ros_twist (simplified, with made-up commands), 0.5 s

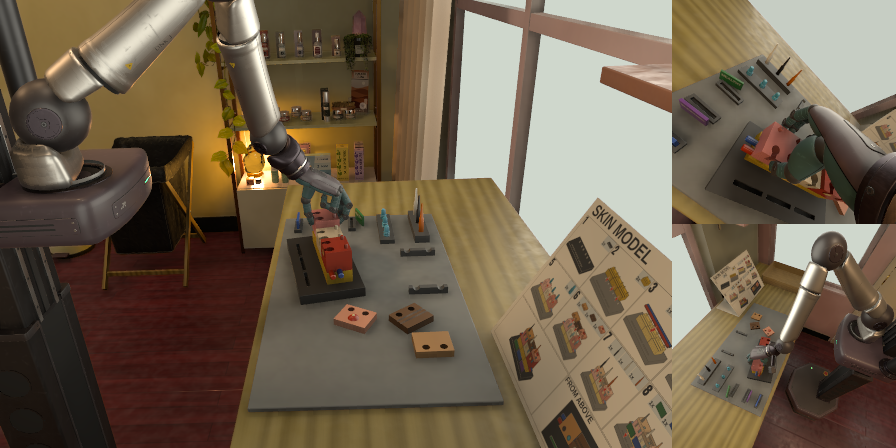R 479 263 103, -1 1 -100, 98 18 -1, 47, tips 15 16 124, 24 78 125, 6 78 125, -10 43 56, -22 42 51. Base. Camera 516 -834 615, -1 90 -43, 100 -1 -4

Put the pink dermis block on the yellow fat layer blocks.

twist: {linear: {x: 0.000, y: 0.000, z: -0.022}, angular: {x: 0.00, y: 0.00, z: 0.00}}
gripper: {position: 0.033}
thumb: {thumb_x: 0.000, thumb_y: 0.000, thumb_z: 0.000}
index: {index_x: 0.000, index_y: 0.000, index_z: 0.000}
middle: {middle_x: 0.000, middle_y: 0.000, middle_z: 0.000}
ring: {ring_x: 0.000, ring_y: 0.000, ring_z: 0.000}
little: {little_x: 0.000, little_y: 0.000, little_z: 0.000}
cmd_vel: {linear: {x: 0.000, y: 0.000}, angular: {z: 0.000}}
